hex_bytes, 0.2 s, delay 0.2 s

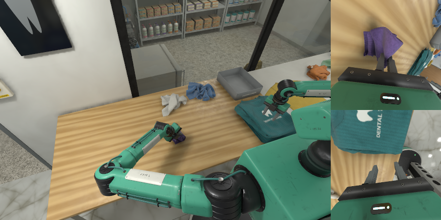R 590 789 653, 0 100 -1, 62 -1 -79, 49. L 67 928 623, 49 79 35, 64 -61 47, 10. Base. Camera 990, -2 74 67, 100 2 0

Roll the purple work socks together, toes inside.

8008008008008008008D58027A07D86C983A7D8F3C800800800
